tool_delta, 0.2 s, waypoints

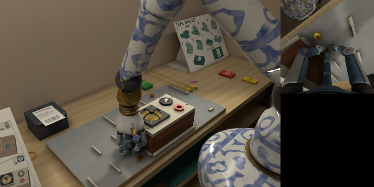R -34 547 605, -1 100 0, -96 -1 28, 12, tips 0 -14 146, 12 7 146, -12 7 146. Base. Camera 584, 0 49 87, 100 0 0

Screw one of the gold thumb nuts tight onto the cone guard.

R500500485500500500488t500509495i488494493m512493493 B500500500
